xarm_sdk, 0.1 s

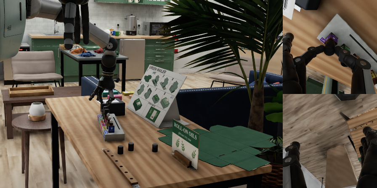R 365 -302 499, 0 0 -100, 0 100 0, 126, tips 0 -75 145, 23 74 147, 0 74 147, -23 74 147. L 397 617 103, -8 8 -99, 73 -68 -11, 17, tips 0 18 144, 23 -79 145, 0 -17 146, -23 -89 140. Base. Camera 487 -1164 566, 5 97 -22, 100 -5 3
right.set_servo_cartesian([365.5, -302.4, 498.9, -179.9, -0.1, 180.0])
right.set_gripper_position(850)
right.move_thumb(0.0, -75.3, 145.1)
right.move_index(23.0, 73.7, 146.7)
right.move_middle(0.0, 73.7, 146.7)
right.move_ring(-23.0, 73.7, 146.7)
left.set_servo_cartesian([397.3, 617.0, 102.8, -173.5, -0.1, 46.9])
left.set_gripper_position(116)
left.move_thumb(0.0, 17.6, 144.4)
left.move_index(23.0, -78.6, 144.8)
left.move_middle(0.0, -17.4, 145.9)
left.move_ring(-23.0, -89.2, 139.9)
base.move(0.0, 0.0, 0.0)

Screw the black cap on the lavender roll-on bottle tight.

right.set_servo_cartesian([365.5, -302.2, 498.8, -180.0, -0.1, 180.0])
right.move_index(23.0, 73.6, 146.8)
right.move_middle(0.0, 73.6, 146.8)
right.move_ring(-23.0, 73.6, 146.8)
left.set_servo_cartesian([396.2, 616.7, 102.7, -173.5, 0.0, 20.0])
left.set_gripper_position(16)
left.move_thumb(0.0, 1.7, 138.2)
left.move_index(23.0, -78.2, 145.0)
left.move_middle(0.0, 7.3, 134.8)
left.move_ring(-23.0, -89.8, 139.5)
base.move(0.1, 0.1, 0.0)
